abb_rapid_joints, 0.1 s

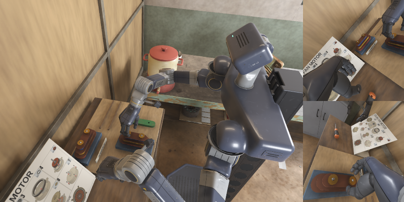R joints 17 71 -67 94 67 -76 5, 459 63 137, 0 0 -100, 44 90 0, 40, tips 15 19 124, 24 74 125, 7 74 125, -10 40 66, -21 39 60. L joints 77 73 -53 107 81 -93 2, 438 333 214, -1 -1 -100, -94 33 0, 40, tips 15 -19 124, 21 -74 126, 4 -74 126, -12 -75 122, -27 -76 110. Torso joints 529. Base. Camera 269 640 912, 12 -72 -69, -98 -20 4
T_ROB_R: MoveAbsJ [16.9,70.5,-67.1,94.4,67.3,-76.3,5.2], vmax, fine, tool0;
T_ROB_R: g_MoveTo 40.3;
T_ROB_R: Set_thumb [14.5,18.9,124.3];
T_ROB_R: Set_index [23.6,74.2,125.3];
T_ROB_R: Set_middle [6.7,74.2,125.0];
T_ROB_R: Set_ring [-9.8,40.0,66.0];
T_ROB_R: Set_little [-21.1,38.9,59.7];
T_ROB_L: MoveAbsJ [76.6,72.8,-52.7,107.4,80.5,-92.9,2.1], vmax, fine, tool0;
T_ROB_L: g_MoveTo 39.6;
T_ROB_L: Set_thumb [15.4,-19.1,124.4];
T_ROB_L: Set_index [20.6,-73.5,125.7];
T_ROB_L: Set_middle [3.8,-73.9,125.6];
T_ROB_L: Set_ring [-12.3,-74.5,122.1];
T_ROB_L: Set_little [-27.3,-76.3,109.6];
Set_torso [528.8];
Set_base [0.0,0.0,0.0];

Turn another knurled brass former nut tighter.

T_ROB_R: MoveAbsJ [16.5,70.7,-65.8,89.8,72.1,-75.7,-5.1], vmax, fine, tool0;
T_ROB_R: Set_thumb [14.7,18.7,124.1];
T_ROB_R: Set_index [24.3,74.5,125.5];
T_ROB_R: Set_middle [6.6,75.1,124.9];
T_ROB_R: Set_ring [-9.8,40.0,65.8];
T_ROB_R: Set_little [-20.9,38.9,59.8];
T_ROB_L: MoveAbsJ [76.6,72.8,-52.7,107.4,80.6,-93.0,2.2], vmax, fine, tool0;
T_ROB_L: g_MoveTo 40.0;
T_ROB_L: Set_thumb [15.5,-18.6,124.4];
T_ROB_L: Set_index [20.5,-74.3,125.7];
T_ROB_L: Set_middle [3.7,-73.6,125.6];
T_ROB_L: Set_ring [-12.3,-74.6,122.1];
T_ROB_L: Set_little [-27.2,-76.3,109.6];
Set_base [-0.2,-0.1,0.0];
